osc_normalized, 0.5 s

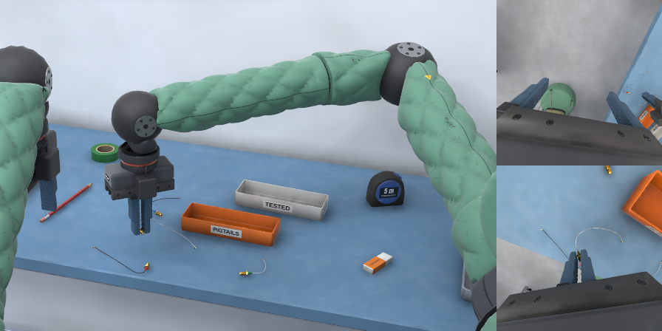R 716 -447 61, -1 1 -100, -78 -63 0, 8. L 766 -153 225, 0 0 -100, 0 -100 0, 110. Camera 263 739 819, 19 -87 -45, -97 -24 4

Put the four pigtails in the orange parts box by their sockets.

[-0.245, -0.300, 0.470, 0.139, 0.076, -0.449, 0.91, 0.000, 0.001, 0.000, 0.000, 0.000, 0.000, -1.00]
